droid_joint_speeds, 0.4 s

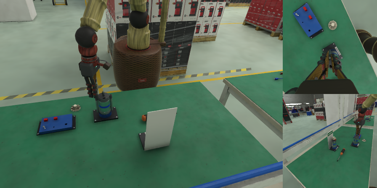R joints 33 17 32 88 0 43 82, 511 -318 150, 0 0 -100, -91 42 0, 8. Torso joints 244. Base. Camera 1233 -266 677, -77 20 -60, 22 98 4

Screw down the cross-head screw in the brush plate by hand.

[-0.01, -0.02, 0.01, 0.02, 0.01, -0.01, 2.01, 1.00, 0.000, 0.000, 0.000, 0.000]
